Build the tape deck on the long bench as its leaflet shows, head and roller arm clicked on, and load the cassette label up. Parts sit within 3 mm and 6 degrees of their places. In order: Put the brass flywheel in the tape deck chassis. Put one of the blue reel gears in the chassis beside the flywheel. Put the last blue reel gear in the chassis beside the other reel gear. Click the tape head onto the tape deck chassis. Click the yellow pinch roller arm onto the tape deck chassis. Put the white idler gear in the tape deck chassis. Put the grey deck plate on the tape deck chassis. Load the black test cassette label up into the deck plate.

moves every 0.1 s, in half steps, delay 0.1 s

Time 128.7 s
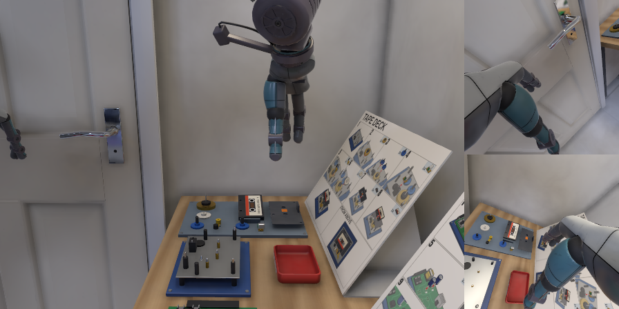C515 R522537416500600500531500595119t521486652i530630654m506630655e458400343 L361557455499600500469500405119t521513652i530370654m506370654e308593381

hold
R500492500 L500492500e494498513
R500474500503500499500e499480491 L499476502502500501500e490484520
R499454502e498464487 L501456503503500499500e490464518
R500442500e498454487 L502444501503500499500e495452515
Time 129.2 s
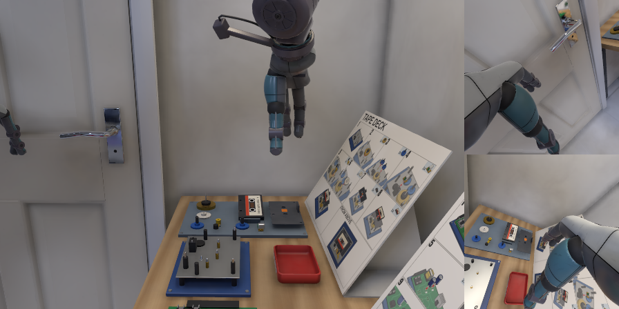C515 R522533416500600501531499595119t521486652i530630654m506630655e457398342 L361553455499600501469501405119t521513652i530370654m506370654e307591384

R500438500502500501500e495450490 L500440500e501448509
R498448499e498454493 L498448499e497450503
R500460500e502460494 L500458500e486454504
R500472500498500499500e508468496 L501470498e475460505
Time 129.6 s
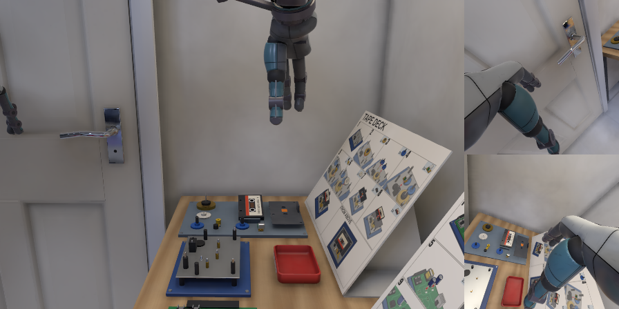C515 R522519416500600503531498595119t521486652i530630654m506630655e457385339 L361539455500600502469502405119t521513652i530370654m506370654e306578387

R500490500496500501500e512478502 L499488497496500501500e471466493
R498506499496500501500e510494507 L499504497
R500510500 L501508498
hold
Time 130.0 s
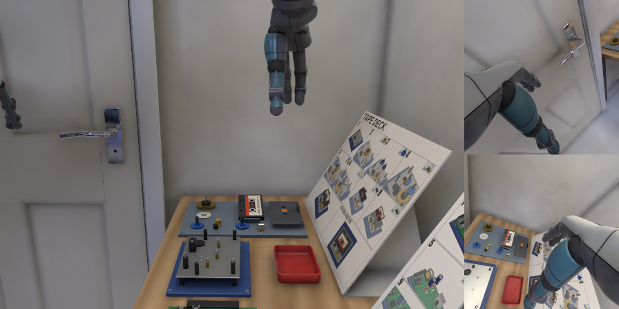C515 R521519415499600500531500595119t521486652i530630654m506630655e458383339 L361539454499600500469500405119t521513652i530370654m506370654e302573386

hold
hold
hold
Ri498500500m500488500
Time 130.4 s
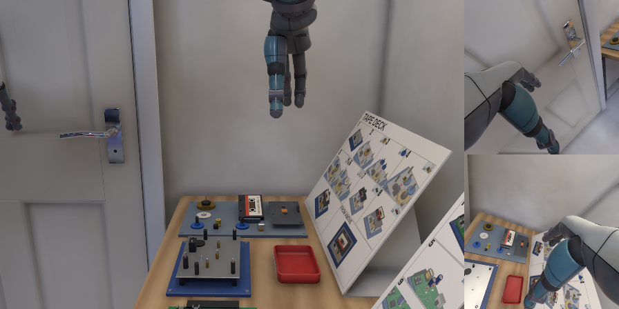C515 R522519416500600500531500595119t521486652i530630654m506630655e458383340 L361538455499600500469500405119t521513652i530370654m506370654e302574386

Ri495500500m500458491
Ri493500499m501433464
Ri494500499m503441446
Rm501469455
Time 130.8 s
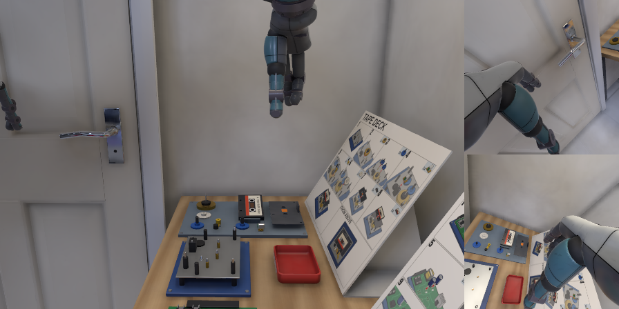C515 R522519416500600500531500595094t521486652i524629653m508572632e458383340 L361538455499600500469500405119t521513652i530370654m506370654e302574386

Rm500493477
Rm501497491
Rm501499494
hold
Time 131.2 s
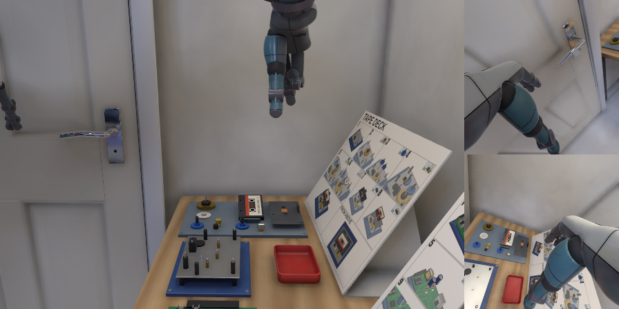C515 R522519416500600500531500595085t521486652i522629653m508554596e458383340 L361538455499600500469500405119t521513652i530370654m506370654e302574386

R500500500
R499504502
R498508506
R497512510503498499500
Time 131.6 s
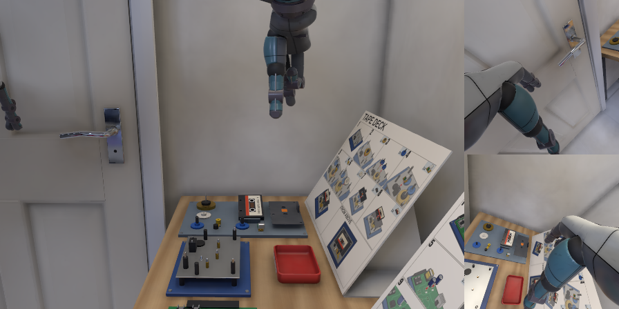C515 R521520416500600500531500595085t521486652i522629653m509554593e459384340 L361538455499600500469500405119t521513652i530370654m506370654e302574386

R496516513
R495520515503498499500 L500500500
R494522519503496497500
R493526523505496497500
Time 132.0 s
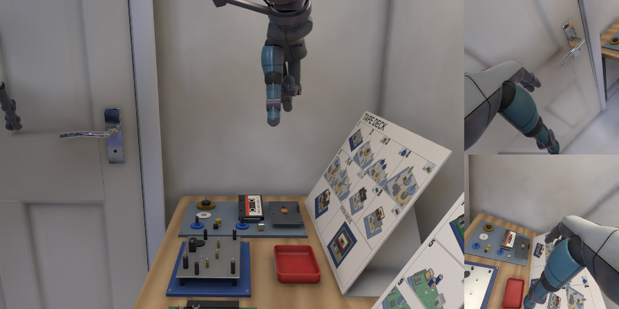C515 R521523419501600502530498595085t521486652i522629653m509554593e461387339 L361538455499600500469500405119t521513652i530370654m506370654e302574386

R492528527505498497500
R491530529506498495500
R488532532506496495500
R485534533506496495500
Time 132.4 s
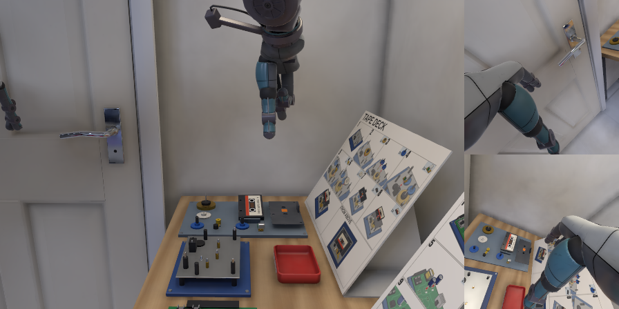C515 R519530425503600505527494596085t521486652i522629653m509554593e466394335 L361538455499600500469500405119t521513652i530370654m506370654e302574386

R484534537508496496500
R482532538508496496500
R482534538506498495500
R481534542506498494500
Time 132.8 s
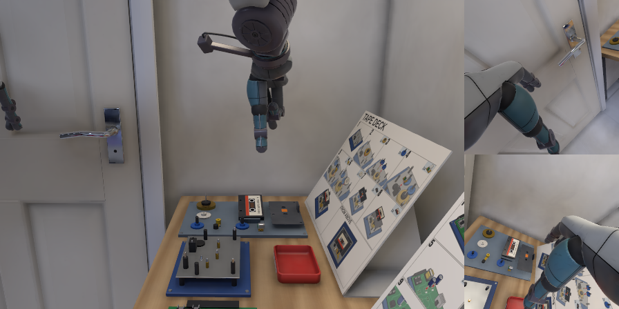C515 R515537434506599510524489596085t521486652i522629653m509554593e472405332 L361538455499600500469500405119t521513652i530370654m506370654e302574386

R478532543508498494500
R478528543508498494500
R478528543508500494500e524580476
R478526545508500496500e523588474
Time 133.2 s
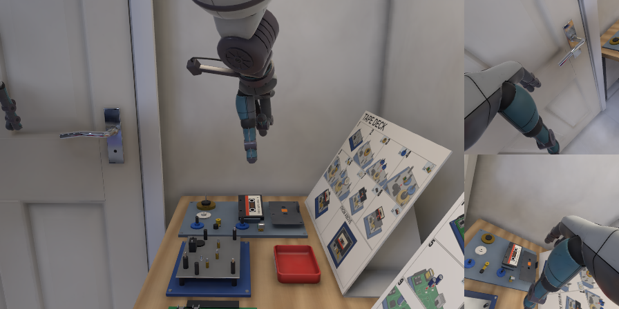C515 R511544444510598514522484596085t521486652i522629653m509554593e477418328 L361538455499600500469500405119t521513652i530370654m506370654e302574386

R476524545508500496500e520592475
R476522543506500494500e517590480
R476516543506500494500e513596477
R475516540506502495500e510598480
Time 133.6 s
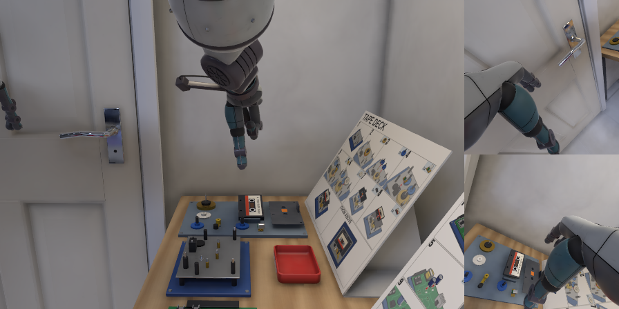C515 R505549454514597519521478595085t521486652i522629653m509554593e482441323 L361538455499600500469500405119t521513652i530370654m506370654e302574386

R477512539506502495500e507598483
R478514537503502497500e502600488
R479508535505504497500e499596491
R480506531503504497500e495594490
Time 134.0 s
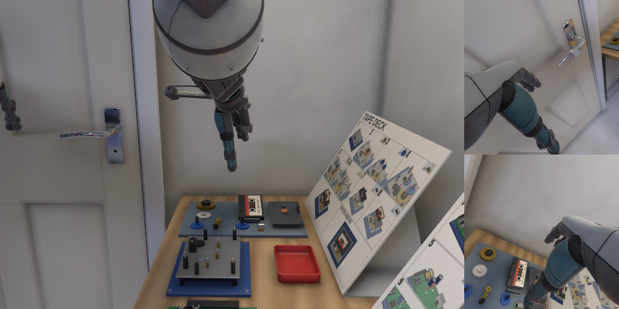C515 R500551462516596521523476594085t521486652i522629653m509554593e483457321 L361538455499600500469500405119t521513652i530370654m506370654e302574386

R481506528503504497500e492596493
R481508521501504498500e488596498
R484504518500504500500e484592497
R484498518500504500500e480592498
